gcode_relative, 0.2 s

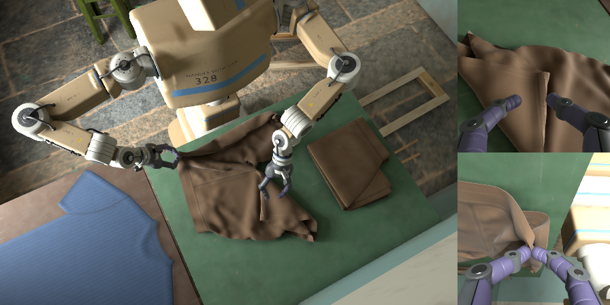R 237 -255 96, 0 64 -77, -100 0 1, 0, tips 0 -12 145, 0 4 146. L 520 -11 95, 50 -33 -80, -33 -93 18, 30, tips 0 23 146, 0 -23 147. Base. Camera 635 -255 1159, -29 15 -94, 44 90 1

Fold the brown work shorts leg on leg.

T2 G91 G1 X8.5 Y-15.8 Z-16.5 A2.8 B-2.6 C-4.5 S29.6
